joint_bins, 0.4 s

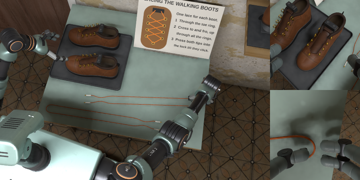R joints 45 20 35 14 -82 58, 600 -444 773, 0 0 -100, 27 -96 0, 14, tips 0 -16 130, 12 15 130, -12 15 130. L joints 19 32 125 55 -98 76, 520 231 1053, 48 -40 -78, -69 -73 -5, 100, tips 0 59 145, 12 -58 147, -12 -58 147. Torso joints 724. Base. Camera 41 -279 2144, 34 11 -93, 34 -94 1

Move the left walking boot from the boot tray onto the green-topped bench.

136 126 106 126 142 125 29 128 128 128 128 128 128 128 128 128 128 128 128 128 128 128 202 128 128 128 128 128 128 128 128 128 128 128 128 128
